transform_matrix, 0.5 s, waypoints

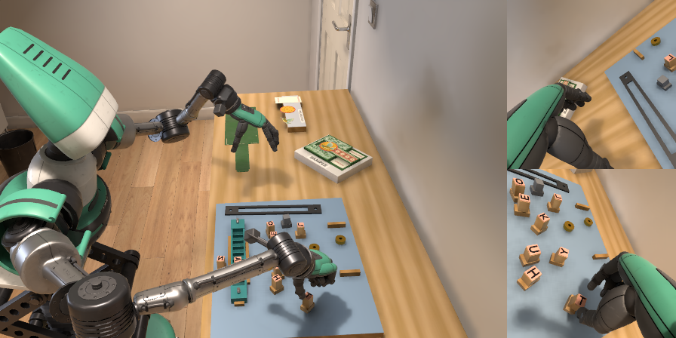R 636 -227 88, 0 0 -100, 67 74 0, 16, tips 15 25 125, 15 69 126, 7 43 74, -10 40 66, -22 39 59. L 537 212 189, 0 0 -100, -100 0 0, 96, tips 15 12 123, 21 -106 124, 4 -106 125, -13 -107 122, -28 -104 102. Base. Camera 511 -934 899, 2 83 -56, 100 -4 -3
right matrix: -0.738 0.675 -0.002 0.636 0.675 0.738 0.001 -0.227 0.002 0.000 -1.000 0.088; gripper: 0.016; thumb: 0.015 0.025 0.125; index: 0.015 0.069 0.126; middle: 0.007 0.043 0.074; ring: -0.010 0.040 0.066; little: -0.022 0.039 0.059
left matrix: 0.001 -1.000 0.003 0.537 -1.000 -0.001 -0.001 0.212 0.001 -0.003 -1.000 0.189; gripper: 0.096; thumb: 0.015 0.012 0.123; index: 0.021 -0.106 0.124; middle: 0.004 -0.106 0.125; ring: -0.013 -0.107 0.122; little: -0.028 -0.104 0.102
base: 0.000 0.000 0.000

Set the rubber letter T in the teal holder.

right matrix: -0.736 0.677 -0.001 0.637 0.677 0.736 0.004 -0.227 0.004 0.002 -1.000 0.057; thumb: 0.015 0.024 0.125; index: 0.014 0.069 0.126; middle: 0.007 0.044 0.074; little: -0.022 0.040 0.059
left matrix: 0.000 -1.000 0.002 0.537 -1.000 0.000 -0.002 0.212 0.002 -0.002 -1.000 0.188
